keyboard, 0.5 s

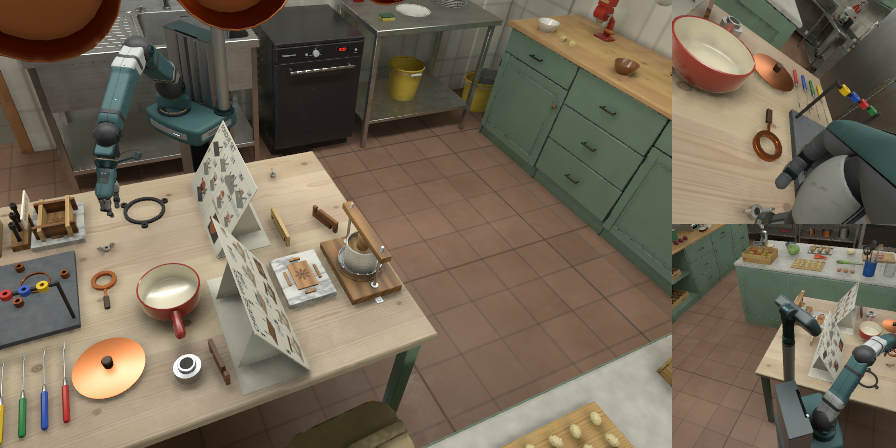R -626 1055 1142, 0 100 1, -5 1 -100, 16, tips 16 25 124, 15 68 125, 6 43 73. Base. Camera 1201, 6 68 73, 100 -8 0

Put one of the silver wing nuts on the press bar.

> a36 f65 s33 e3 z3
